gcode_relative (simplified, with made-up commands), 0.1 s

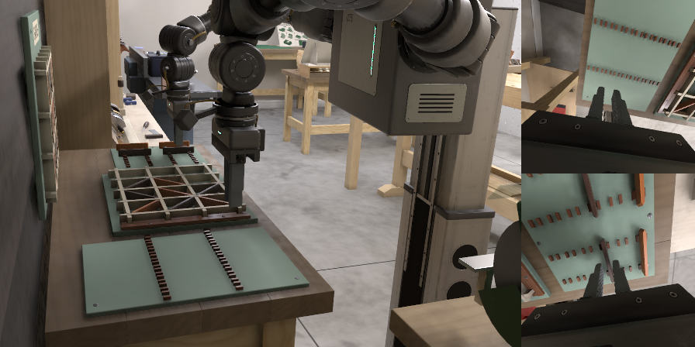R 474 -471 40, -1 0 -100, 12 -99 0, 18. L 435 273 135, 0 0 -100, 12 -99 0, 15. Camera 574 1086 437, -21 -93 -30, -98 21 4

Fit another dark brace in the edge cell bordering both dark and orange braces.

T1 G91 G1 X0.4 Y0.5 Z-9.3
